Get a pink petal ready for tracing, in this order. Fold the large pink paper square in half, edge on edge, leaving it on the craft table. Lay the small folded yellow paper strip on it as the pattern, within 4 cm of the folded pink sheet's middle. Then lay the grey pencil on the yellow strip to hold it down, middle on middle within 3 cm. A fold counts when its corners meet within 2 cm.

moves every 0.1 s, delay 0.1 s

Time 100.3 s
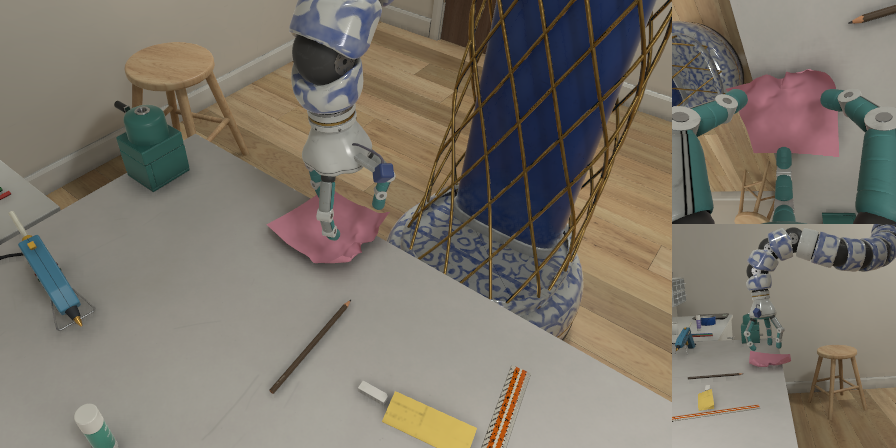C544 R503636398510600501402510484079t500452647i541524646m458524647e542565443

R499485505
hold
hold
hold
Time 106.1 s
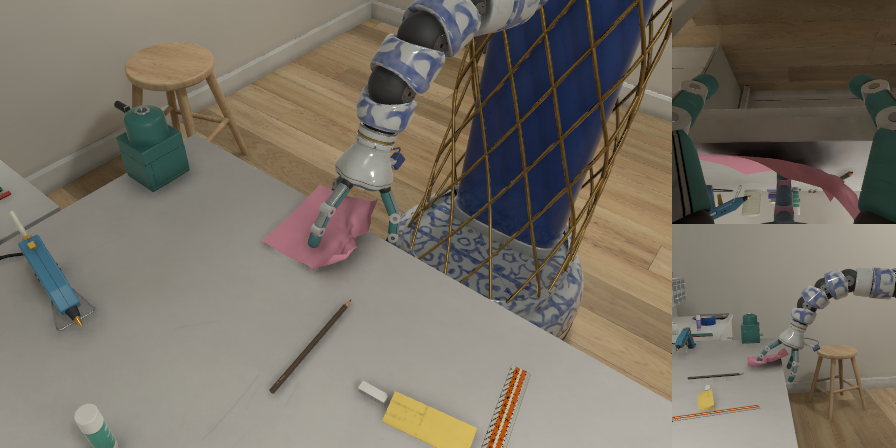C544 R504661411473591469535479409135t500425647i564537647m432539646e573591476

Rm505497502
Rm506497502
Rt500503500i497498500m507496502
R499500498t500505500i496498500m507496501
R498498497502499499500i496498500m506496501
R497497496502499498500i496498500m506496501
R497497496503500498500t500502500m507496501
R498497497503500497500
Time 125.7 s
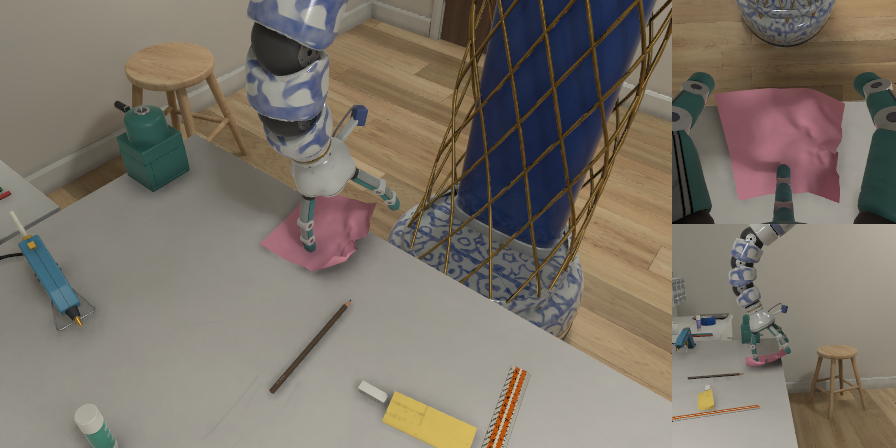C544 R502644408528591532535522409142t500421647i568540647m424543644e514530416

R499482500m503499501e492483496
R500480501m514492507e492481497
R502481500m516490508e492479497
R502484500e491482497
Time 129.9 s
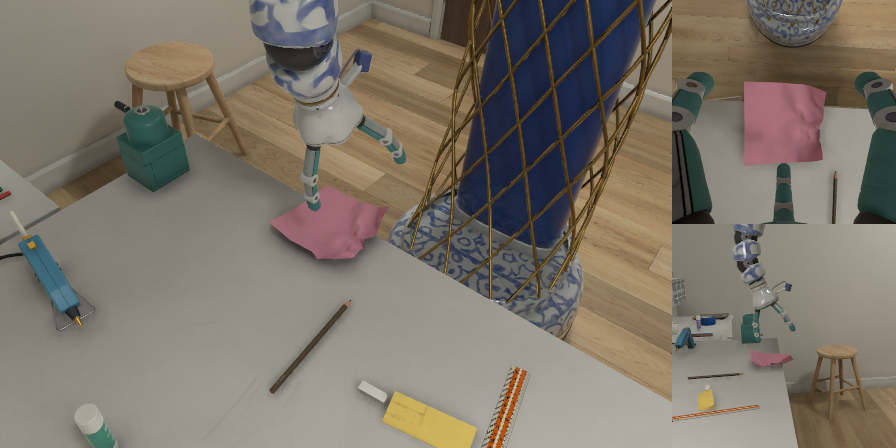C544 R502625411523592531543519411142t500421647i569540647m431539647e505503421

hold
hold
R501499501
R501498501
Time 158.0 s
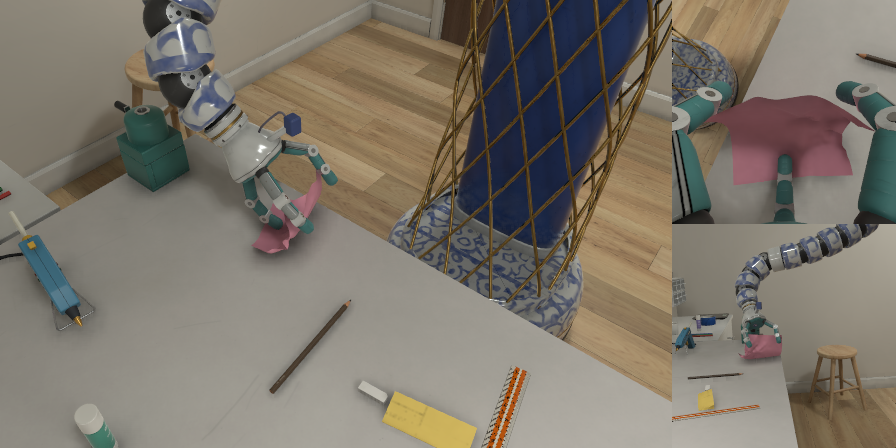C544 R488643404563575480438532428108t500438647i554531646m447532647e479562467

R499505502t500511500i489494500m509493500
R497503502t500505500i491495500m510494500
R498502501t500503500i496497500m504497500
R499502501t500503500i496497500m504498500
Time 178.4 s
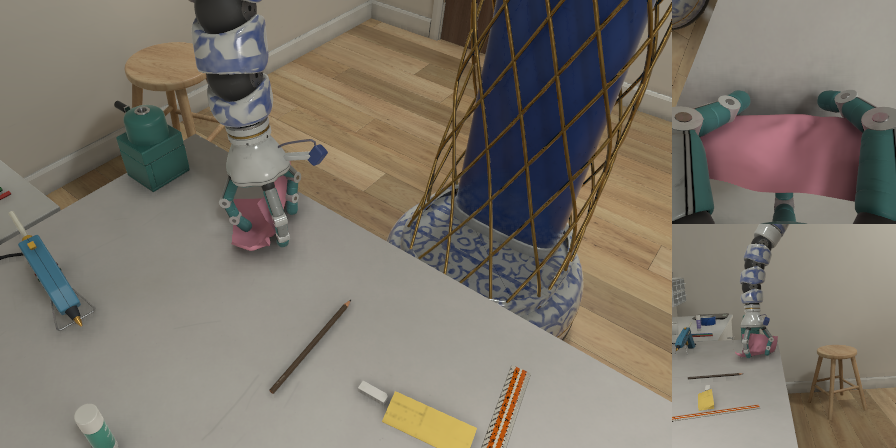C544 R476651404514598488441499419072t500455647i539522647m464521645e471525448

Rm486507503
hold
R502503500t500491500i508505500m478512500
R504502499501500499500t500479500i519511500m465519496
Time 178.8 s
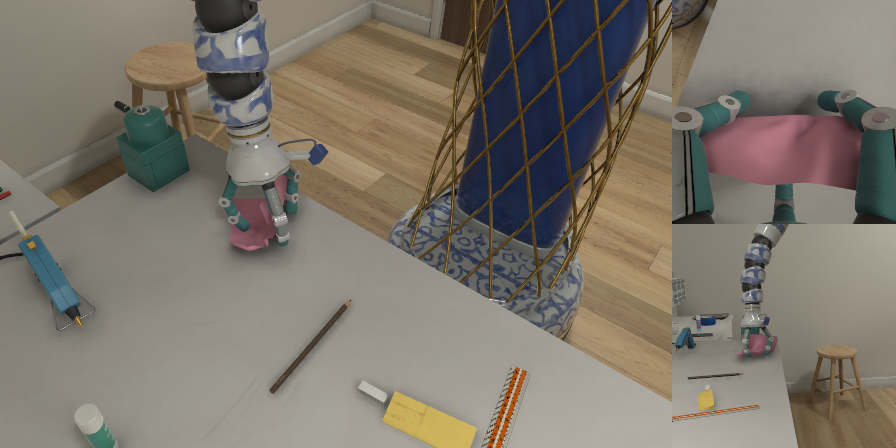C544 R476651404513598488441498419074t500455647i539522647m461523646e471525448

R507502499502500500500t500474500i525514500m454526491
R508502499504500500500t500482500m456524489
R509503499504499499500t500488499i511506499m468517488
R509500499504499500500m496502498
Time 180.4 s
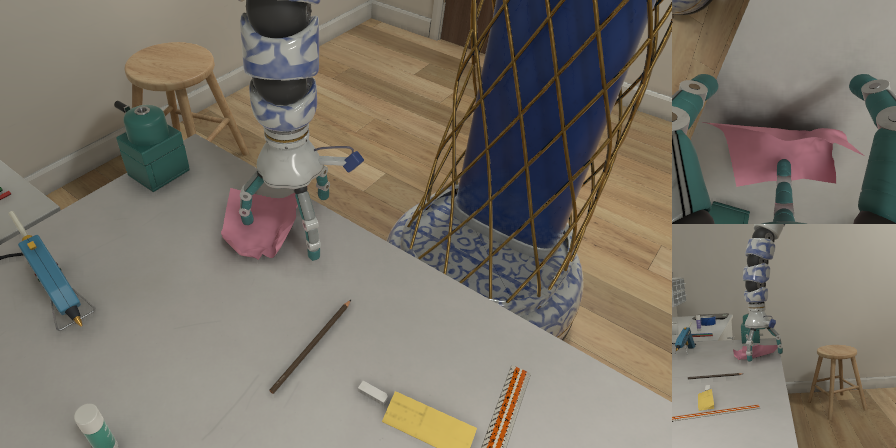C544 R484648404501600500444500417132t500425646i565537646m437537647e488517433

R500499520500491501500
R500499520500491501500
R501499517500492501500
hold
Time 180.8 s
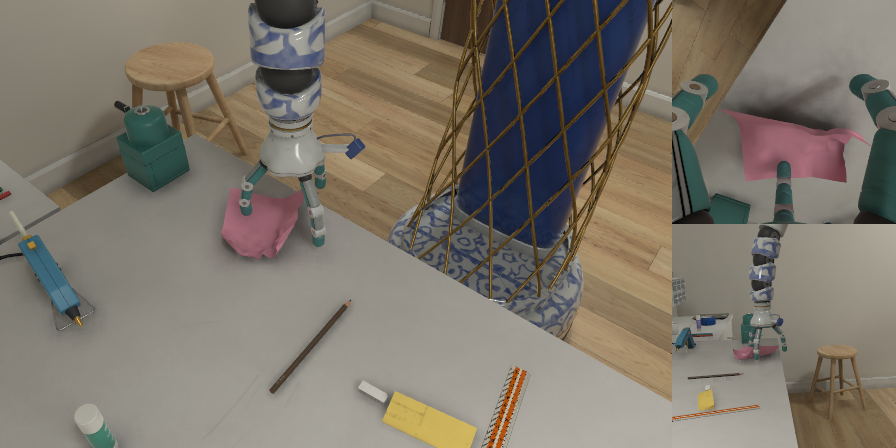C544 R484648410499600500451499413133t500425646i565537646m436537647e488516436

hold
hold
hold
hold
R498501500500499497500
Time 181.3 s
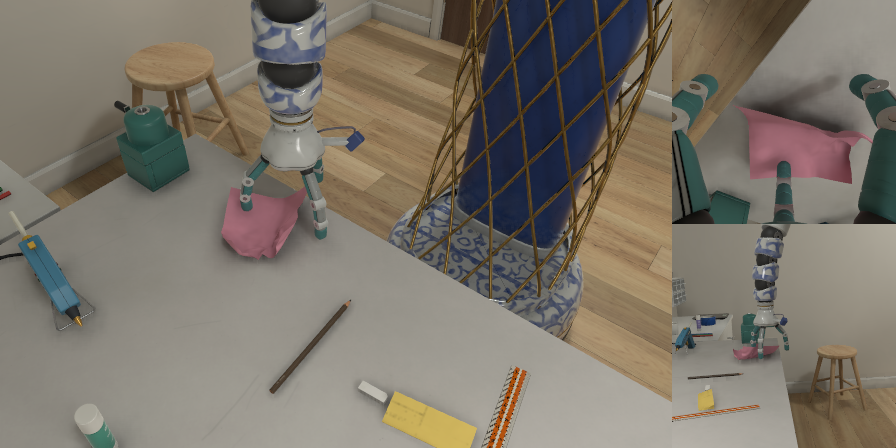C544 R484648413499600500455499411133t500425646i565537646m436537647e489516438

R495503501501499494500
R494504501500500493500
R495504500500500493500
R497503501500500494500
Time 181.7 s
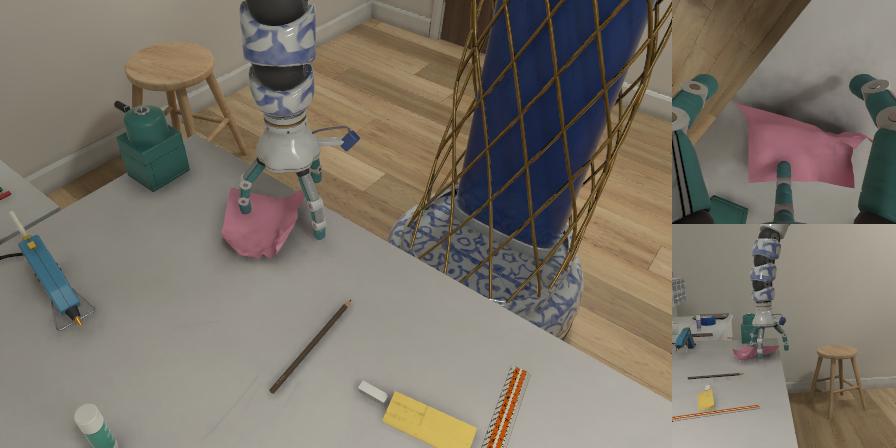C544 R483649413503600500456502410133t500425646i565537646m436537647e484518441

R499503500500500494500
R500503499500500496500
R500504500
R500503501
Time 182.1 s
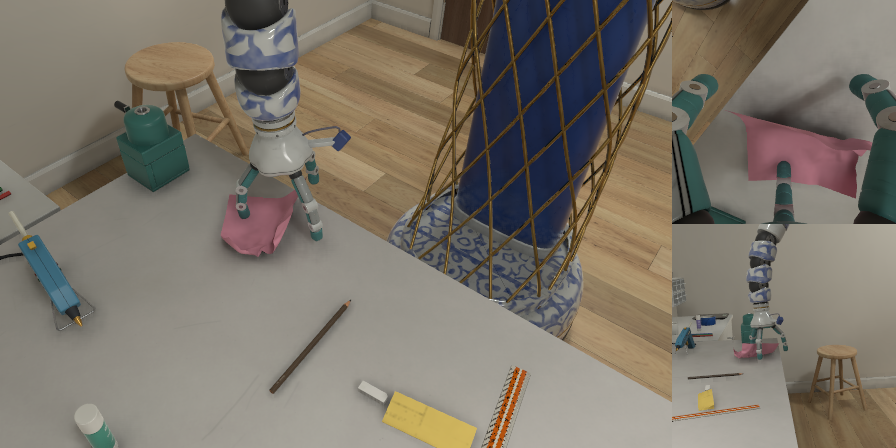C544 R482650413510599500456505410133t500425646i565537646m436537647e478521444

R501503501
hold
hold
hold
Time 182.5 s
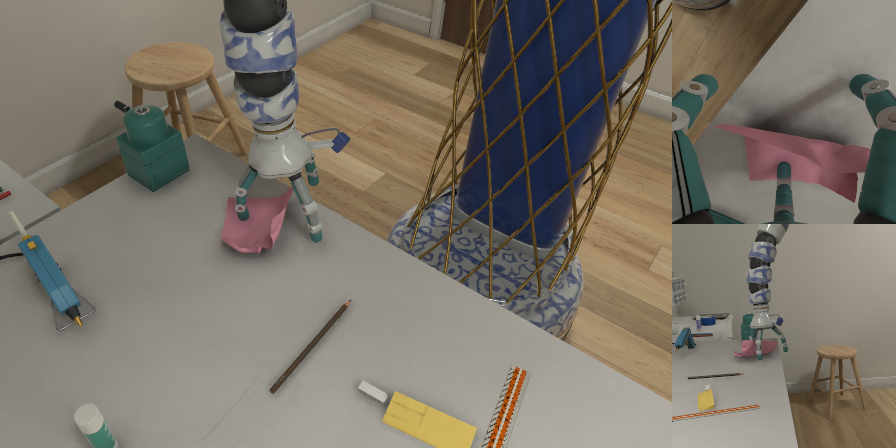C544 R482651413510600500456505410134t500425646i565537646m435538646e478522444

R498502500t500504500i497498500m504497500
R495502500500500498500t500513500i489494500m511493500
R492502500500500497500m511493500
R491501500t500509500i490494500m512492501
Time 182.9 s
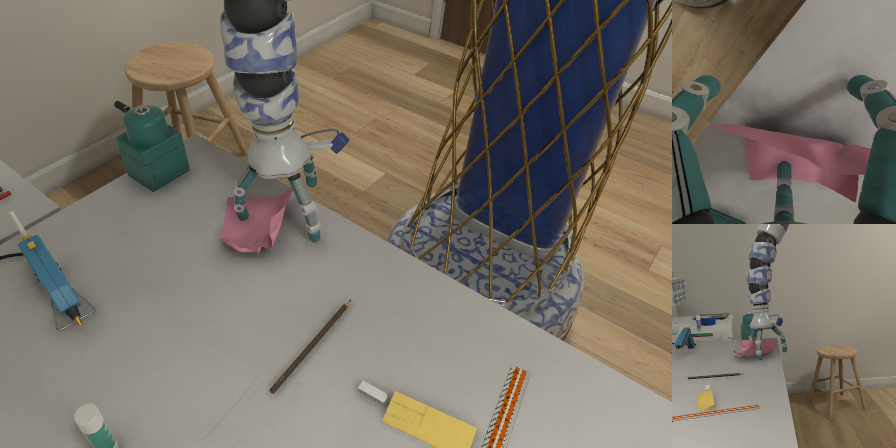C544 R481651413509600500456505410121t500433646i559534647m439536645e477522444

R492501500500500496500t500505500i489494500m514492501
R492502500i489494500m514492501
R492502501t500504500i489494500m513493501
R493502501501500497500t500506500i490494500m513493501
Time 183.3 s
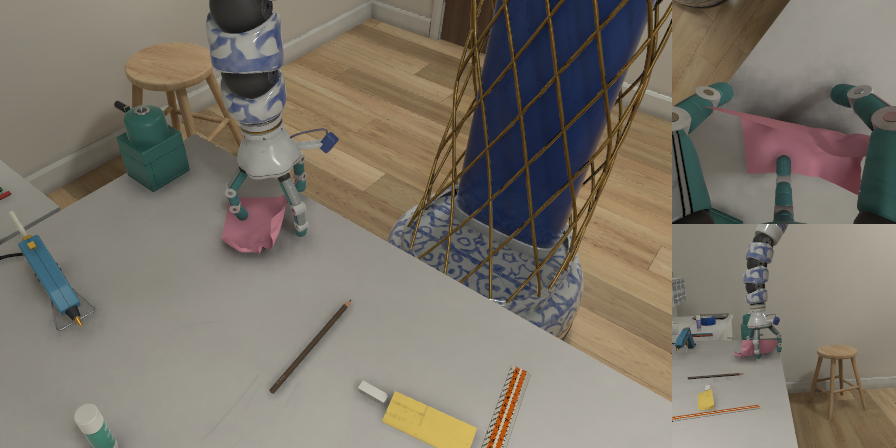C544 R478651412511599500456505410101t500440646i548528647m448529645e474523446

R493502500t500508500i491495500m512493501
R493502499500501496500t500509500i496497500m510494501
R493502499t500509500i496498500m504497501
R494502499500500497500t500509500m503498501
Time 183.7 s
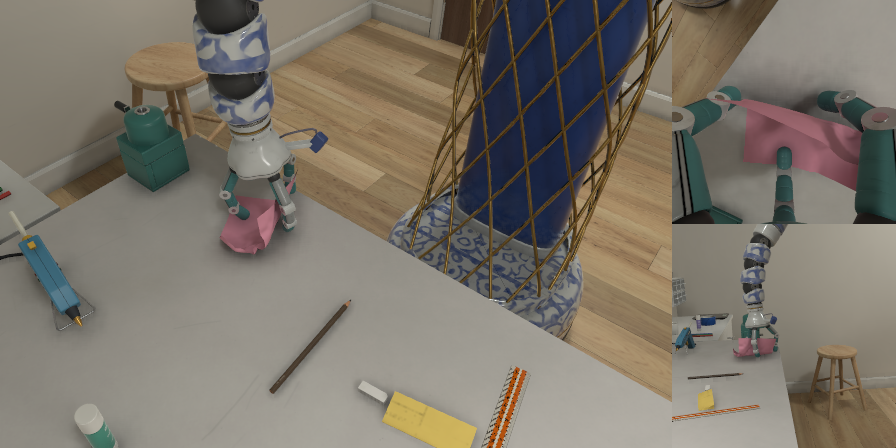C544 R475651413513599501456507410078t500448646i538522647m461522646e471525447

R496502500t500501500i497498500
Rt500499500i497498500m501500501
Rt500499500i496498500m501500501
R502502501500500499500t500501500m500501501
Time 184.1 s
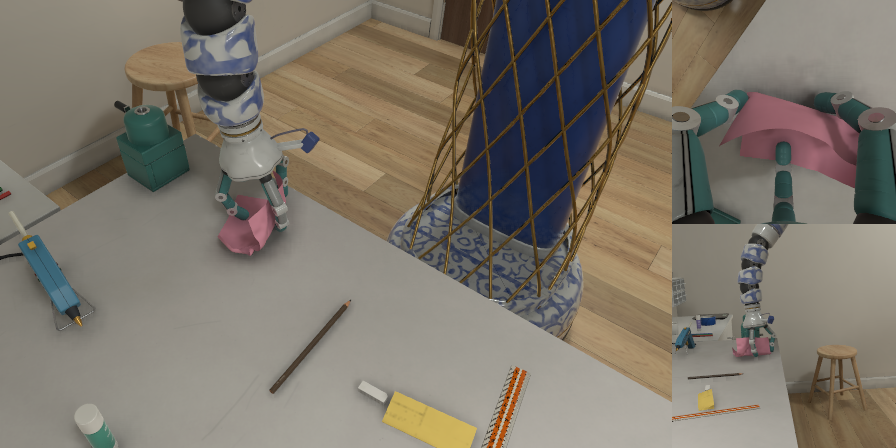C544 R473652412515599501456507410068t500453646i535520647m467518645e469526448

hold
Rt500502500i498499500
R501499500500500500500m500501501
hold
Rt500501500m500500501
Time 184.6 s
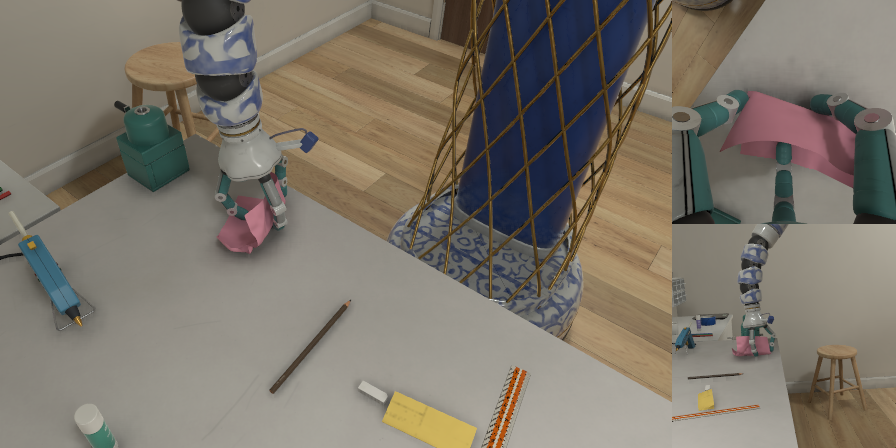C544 R472652412515599501456507411063t500454647i532519647m469518645e469526448

Rt500501500i499499500
hold
R501499500t500501500i498499500
Rm501500501
Rt500501500
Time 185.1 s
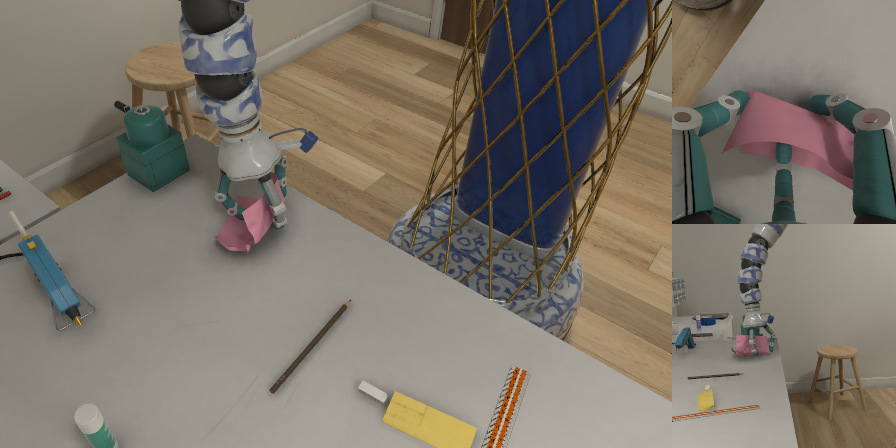C544 R472651412515599501456507410062t500455647i531518647m469518646e469526448

Rt500502500m501500500
R502500500
R503501500i502501500m498501500
R503501500500500499500i506503500m494503500
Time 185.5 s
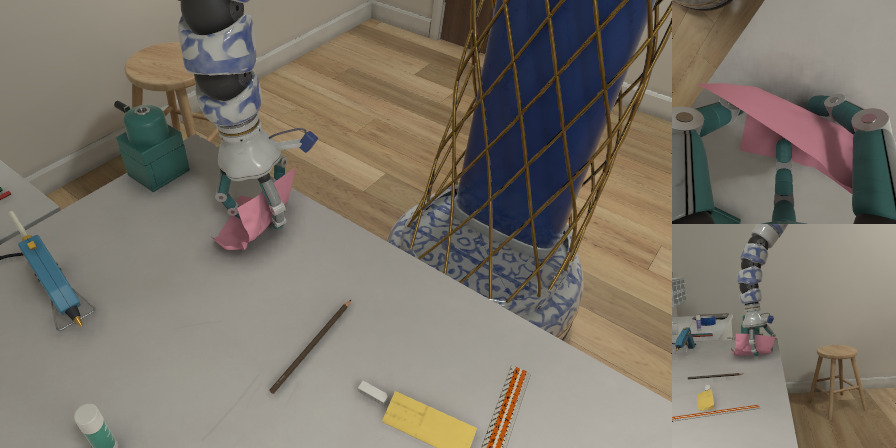C544 R472651412515599501456507411059t500457647i530517647m470517646e469526448

R503501501i507504500m493504501
Rm493504501
Rm492505501
R501501500500500499500m492505502
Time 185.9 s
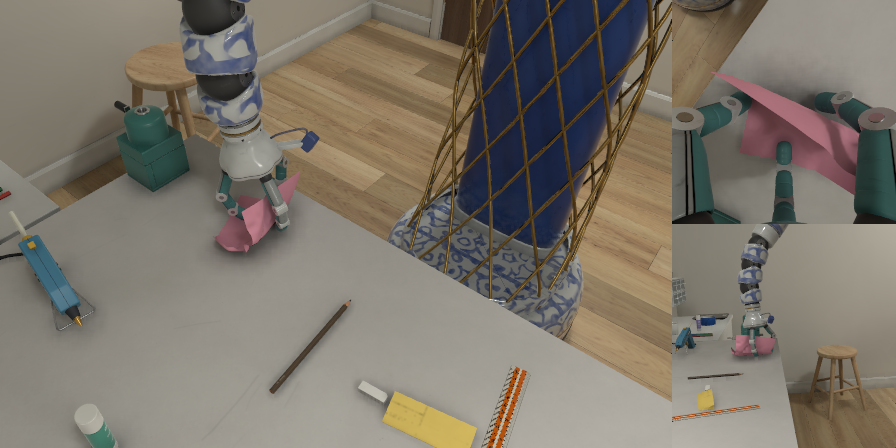C544 R473651412515599501456508410066t500457647i536521647m468519645e469526448

R500500500500500497500m491505502
R499500500500500496500m491505502
R499500500m490505502
Rm489506502
hold
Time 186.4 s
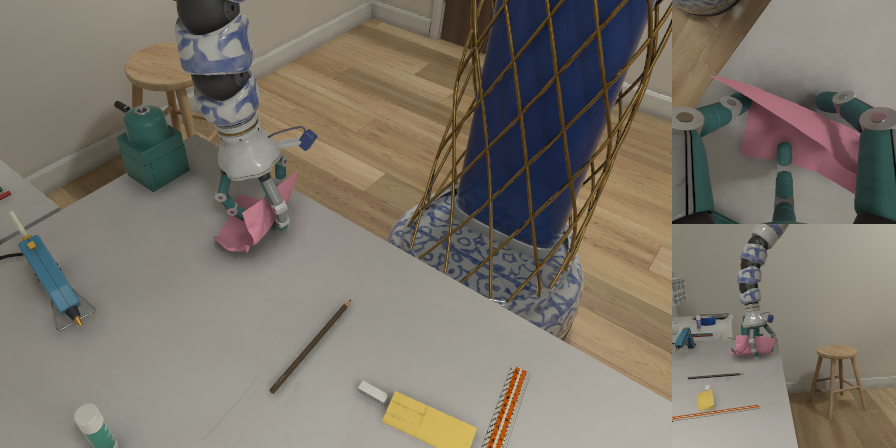C544 R473651412518598501456509410067t500457647i537521647m467520645e468527450

Rm488506502
Rm488506502
Rm488506502
Rt500493500i506504500m481510502
R503501500t500481500i517510500m468518499
R505501500500500500500t500474500i526515500m455526494
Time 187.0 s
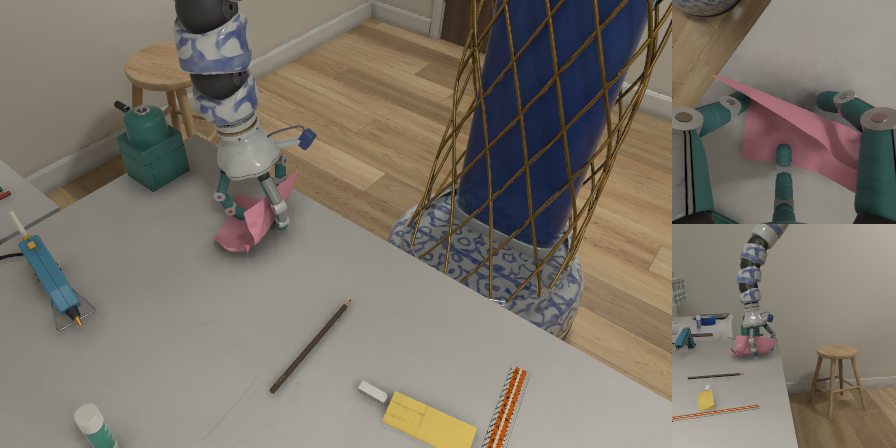C544 R473651412518598501456509410080t500450647i542525647m461522646e468527450

R507502500t500479500m453527490
R507504500500500500500t500486499m458524488
R508505500500500500500i504502499
R509501500t500497500m494504496
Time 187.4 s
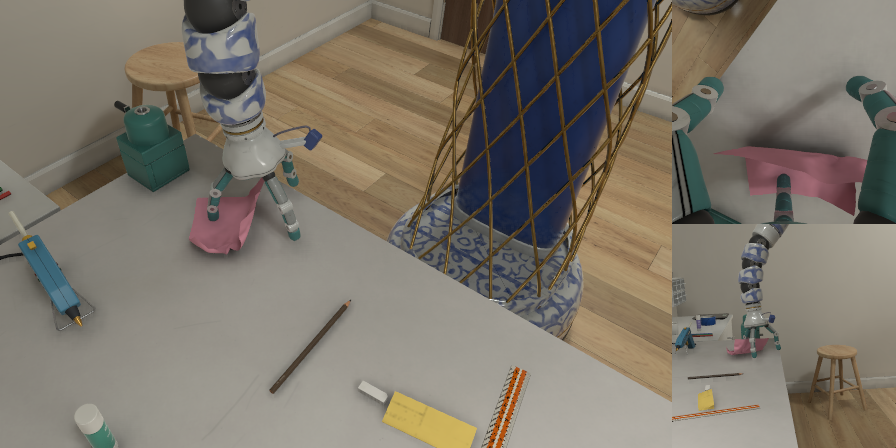C544 R475651413516599501456508410142t500429647i563536647m416548638e469526449

R509499501500500501500m503499502
R509499501m517491509
R509499501500500501500m521488510
R510499500500500501500m520488509
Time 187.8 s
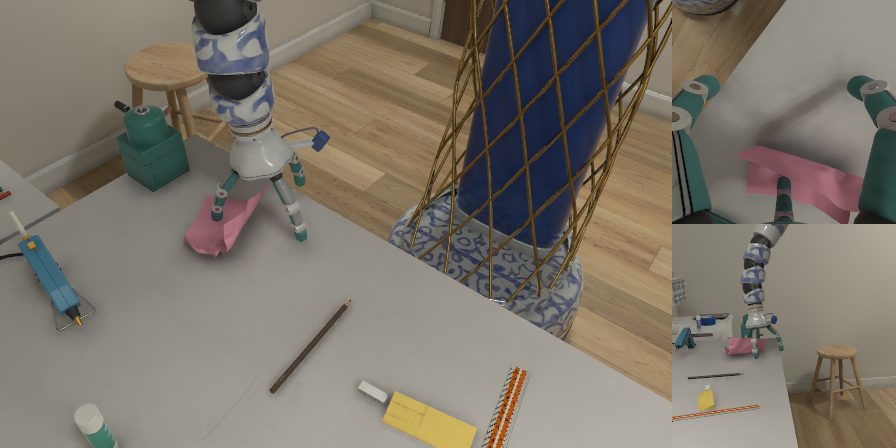C544 R477651413515599501456507410142t500427647i563536646m419547639e471525448

R510500500500500501500m519489507
R510501500500500501500m518490505
R510501500m516491504
R510501499500501500500m514492504
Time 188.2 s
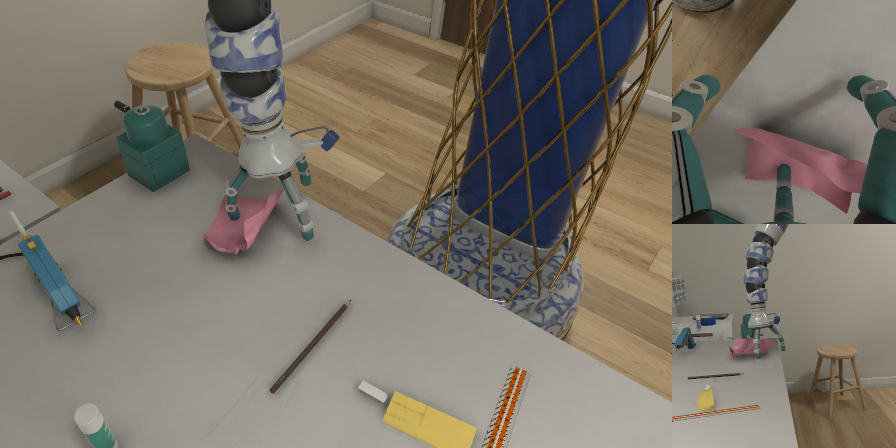C544 R479651413512599500456506410132t500427647i563536646m434538645e474523446

R508501497500506500500m511493503
R505501494500511499500
R503501492500514498500m507496502
R501501490500515498500m505497502
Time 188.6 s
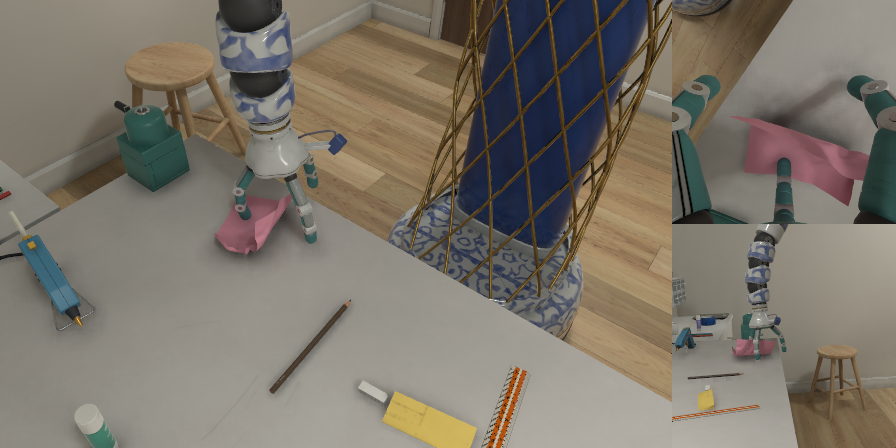C544 R481651411511599499448505415126t500427647i563536646m441534647e477522444

R501502490500516498500m504498502
R500502490500516498500m503498502
R500502489500516498500m502499501
R500502490500515498500m500499501
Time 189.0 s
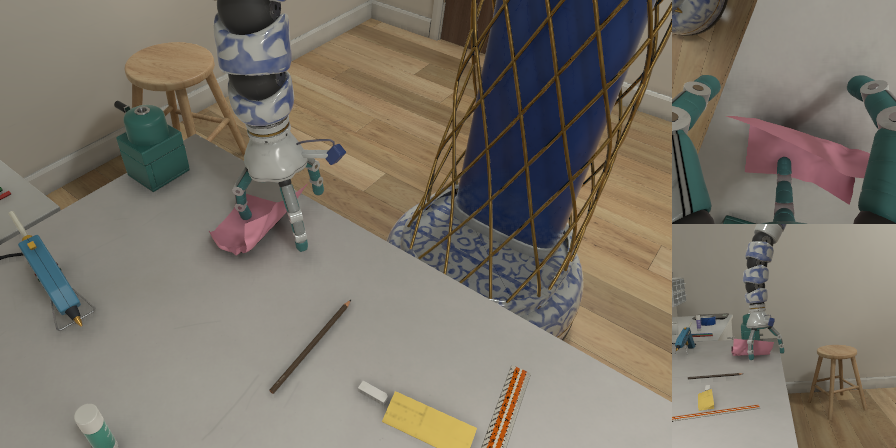C544 R481651409511599498435505424126t500427647i563536646m442534648e477521441

R500502492499511498500
Rm499501500
Rm498501500
Rm497502500
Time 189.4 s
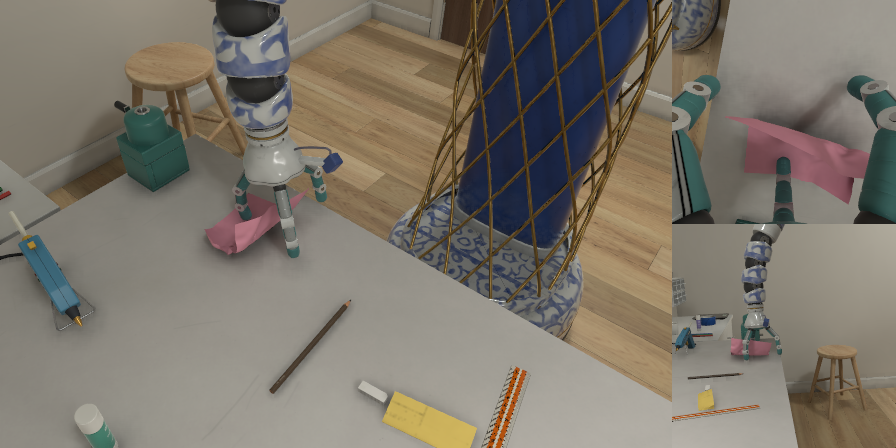C544 R480651407510599497427505432126t500427647i563536646m441533648e477521439

Rm497503500
Rm496503499
Rm496503499
R502501500500500499500m496503499
R503500500500500500500m497503499
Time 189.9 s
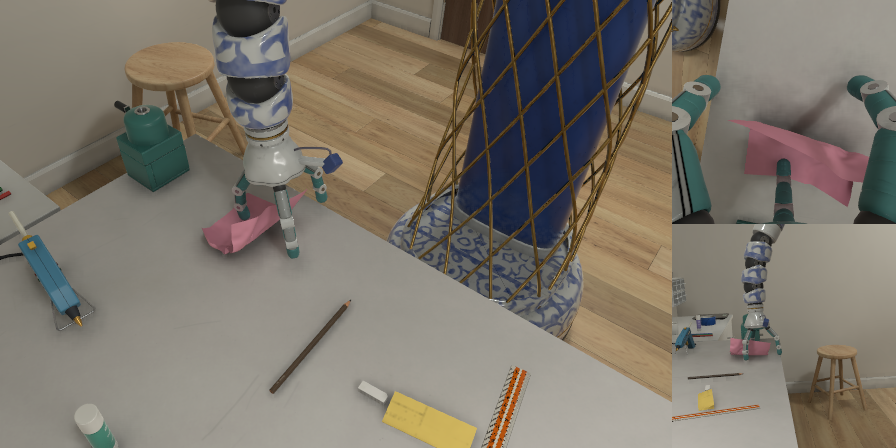C544 R481651406510599496427505432129t500427647i563536646m438535647e477521439

R505498499501500501500
R506497499501500502500
R505497499m500499500
R503498500500500501500m501499500
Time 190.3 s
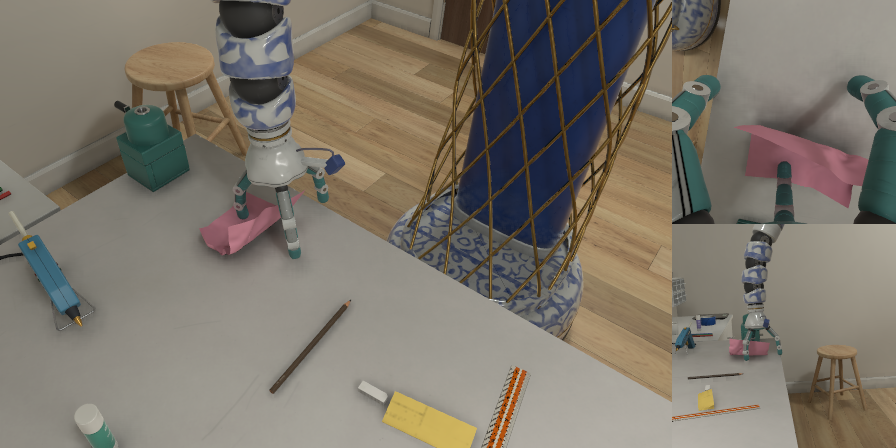C544 R481651406509600497427505432131t500427647i563536646m436538646e479520438

hold
hold
R503499499t500494500i505503500m495503500
R504498498500501500500
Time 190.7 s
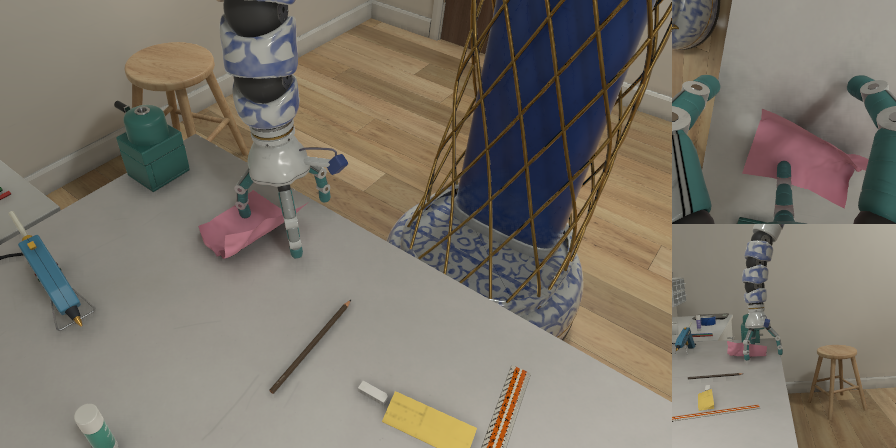C544 R482650406508600497426504432130t500427647i563536646m436537646e480520437

R503498495500506500500m496502500e500502502
R500498493500511500500t500499500e498504503
R498499491500515500500e497505502
R496499489500517500500e496506501
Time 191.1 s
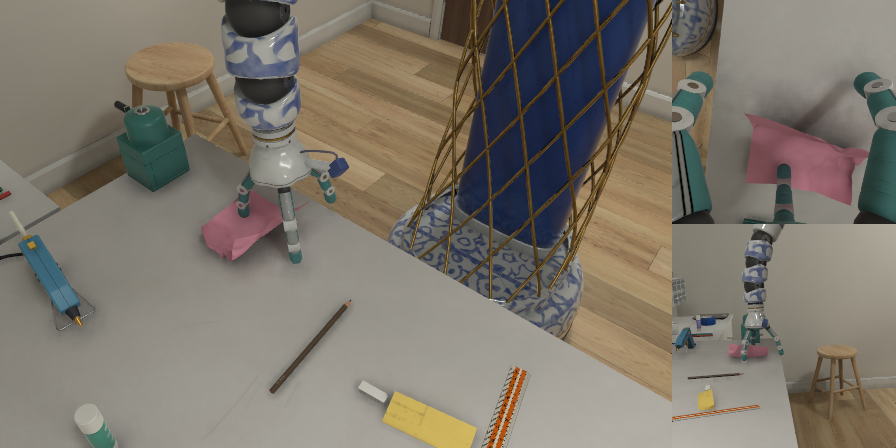C544 R482650404508600497420505440142t500421647i568539646m431540646e480521438

R496499489500517500500e496506502
R495500489500518500500e496504500
R494500490500518501500e498503497
R494500491499517501500e498504498
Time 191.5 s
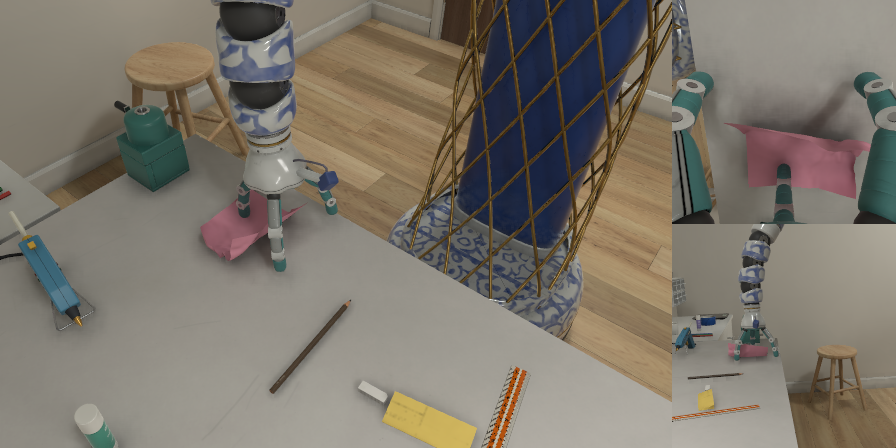C544 R480650401508600496411505455142t500421647i568539646m431540646e479522438

R496501494499512501500e498506502
R498502497e497507507
R499503499499502499500e495509507
Re495508507
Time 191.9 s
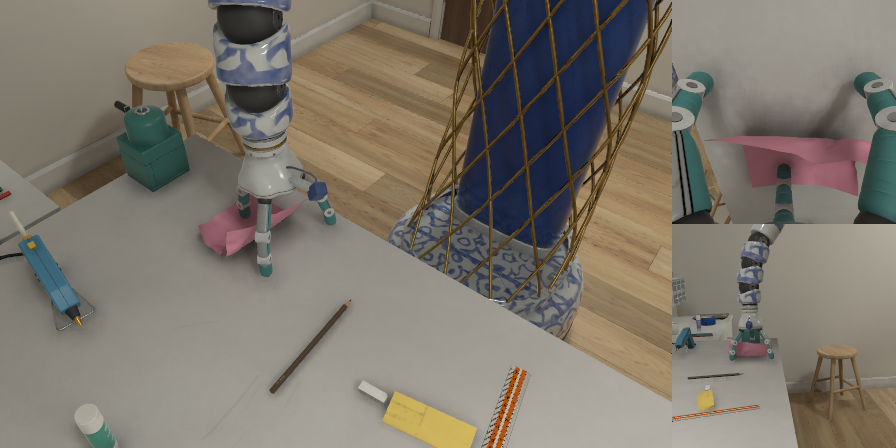C544 R479651399507600494406504466142t500421647i568539646m431540646e479523438

R501501499499500499500
hold
hold
R502501501
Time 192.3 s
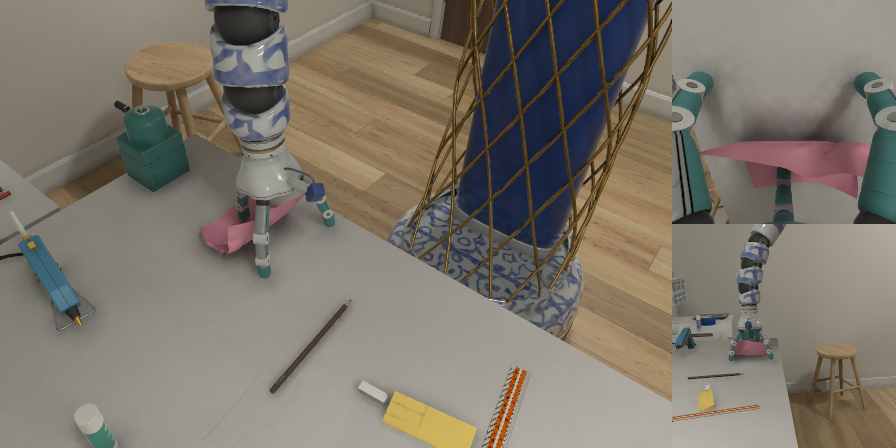C544 R479651399507600493406505467142t500421647i568539646m431540646e478525439

hold
Rm502500501
hold
hold
Rm502499501
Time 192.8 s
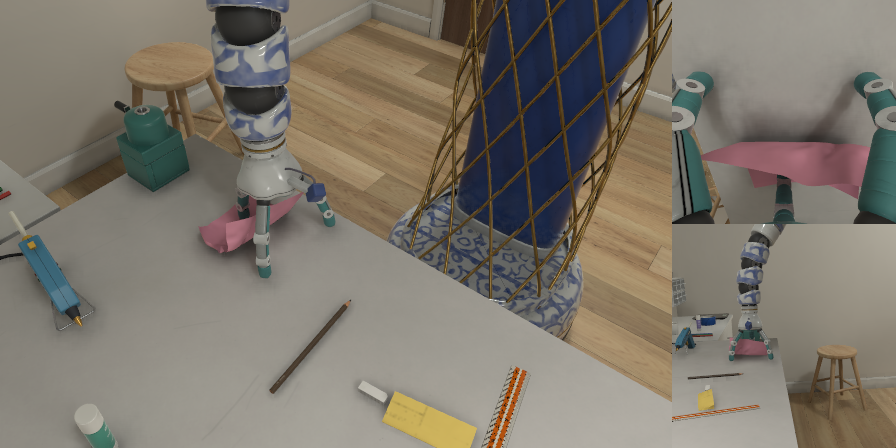C544 R479651399507600494406504467142t500421647i568539646m431540646e478525439

hold
Rt500505500i495497500m505497501
R499501502499500499500t500512500i489494500m511494500
R497502504499500498500i489494500
R496502506t500509500i490494500m511493501
R495502506498500498500t500505500i490494500m512493501
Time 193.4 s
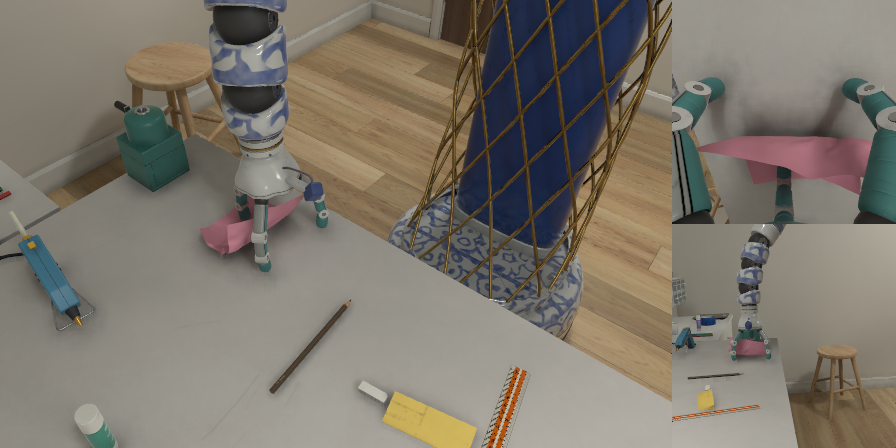C544 R477651400507600494406505467120t500433647i557533647m438536646e477525440

R495502507498500498500t500504500i489494500m513492501
R495502507t500505500i490494500m513493501
R496502506498500497500t500506500i490494500m513493501
R496502506t500507500i490494500m512493501
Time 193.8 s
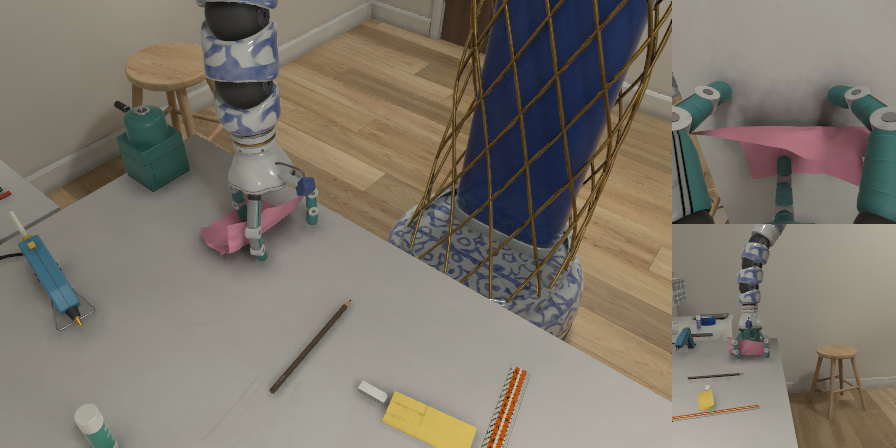C544 R475651402508599493406505467099t500439647i545526647m448530646e474525443

R496502505t500508500i491495500m512493501
R496503505498500498500t500508500i496497500m512493501
R496503506498500498500t500508500i497498500m511494501
R496503506498500497500t500508500m505497501
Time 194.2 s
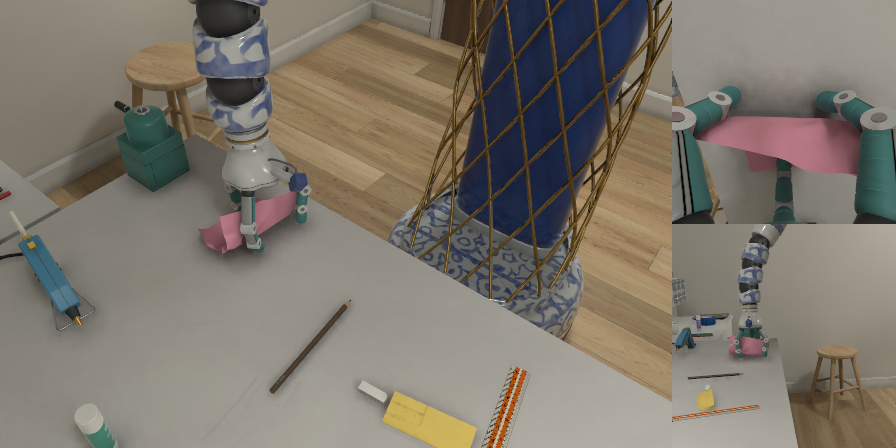C544 R473651403509599492406506467080t500448647i537521647m458524646e473525444

R496503506t500510500m504497501
R496503506498500498500t500500499i497499500m501499501
Rt500500499i496498500m502499501
Rt500499500i495497500m501499501
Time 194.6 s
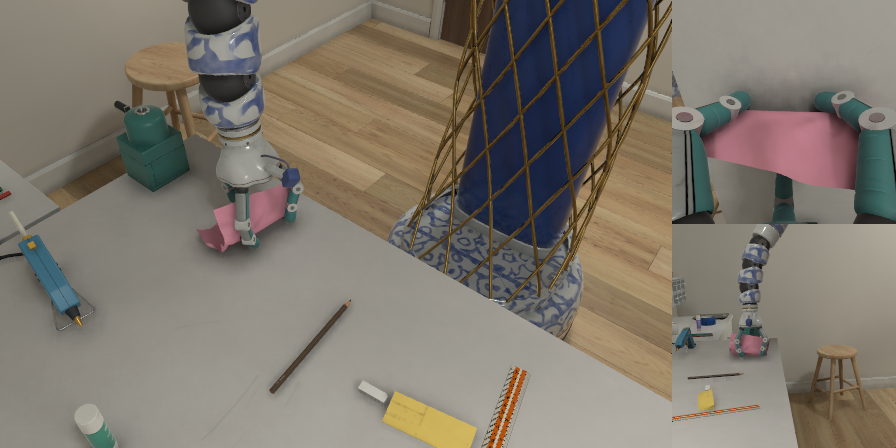C544 R471652405511599491406507467068t500455647i536521647m466520645e470526447

hold
hold
Rt500502500i498499500m499500501
hold
R501501501498500497500
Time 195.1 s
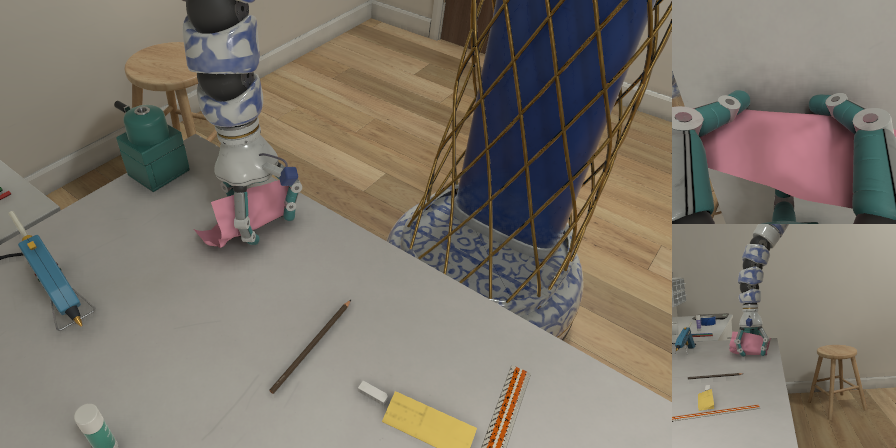C544 R471652406511599490406507467062t500455647i531518647m468519645e470526448

R501500502495500494500i502501500m497501501
R500498503493500492500i506503500m495502501
R499497503492499490500t500501500i507504500m495503501
R498497503491499489500m494503502
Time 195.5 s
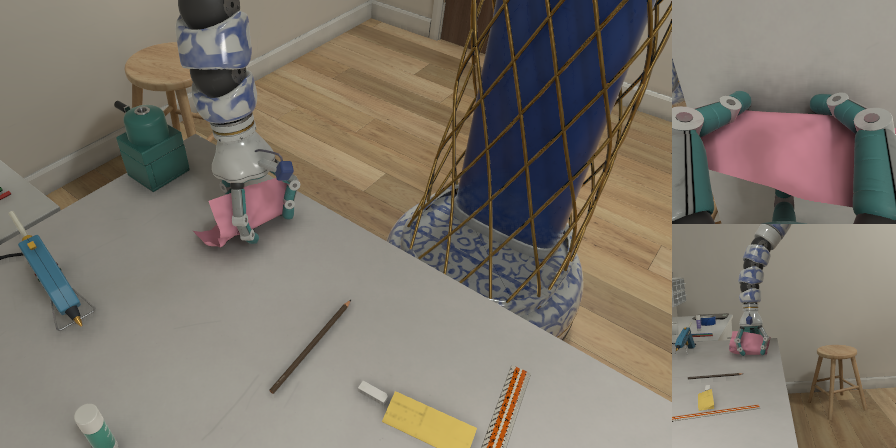C544 R470651406517597485407511466065t500456647i535520647m468519645e466528456

R498497503491500489500m492504502
R498496503490500489500m491504502
R498497504490500489500m491505502
R498497503491500491500m491505502
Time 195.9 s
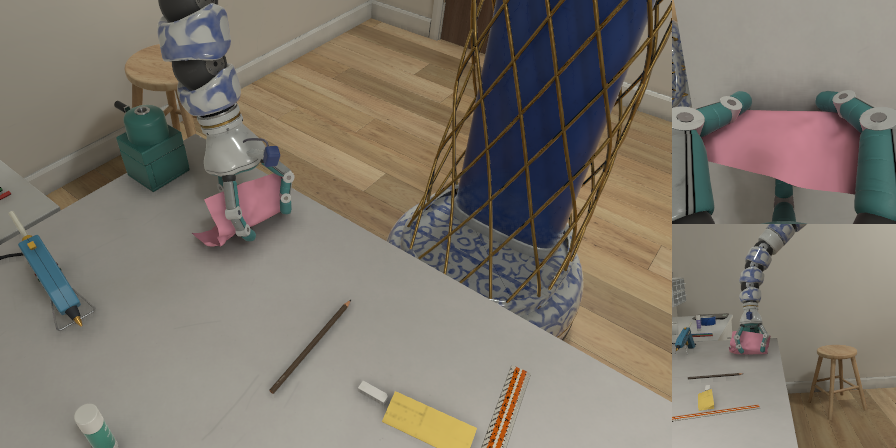C544 R470650407527594477408518465067t500457647i537521647m467519646e462533464

Rm490505502
R499500501497500497500m489505502
Rm490506502
Rm490507502
